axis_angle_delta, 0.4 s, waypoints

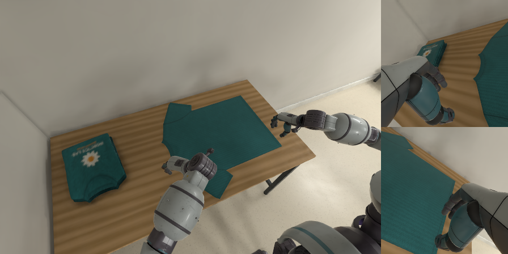R 646 -218 141, -1 0 -100, 100 4 -1, 51, tips 21 22 153, 30 94 155, 6 94 154. L 571 428 178, 1 0 -100, -71 -71 -1, 55, tips 21 -20 153, 30 -96 155, 6 -96 155. Base. Camera 198 529 1080, 55 -22 -81, -34 -94 3

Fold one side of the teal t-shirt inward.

right position: -1.0 -1.7 -5.8; rotation: -0.05 -0.02 1.00 0.7; gripper: 5.2; thumb: 0.0 0.0 0.0; index: 0.0 0.0 0.0; middle: 0.0 0.0 0.0
left position: -3.7 -14.4 -7.5; rotation: -0.01 -0.02 -1.00 5.8; gripper: 5.5; thumb: 0.0 0.0 0.0; index: 0.0 0.0 0.0; middle: 0.0 0.0 0.0
base: 0.0 0.0 0.0
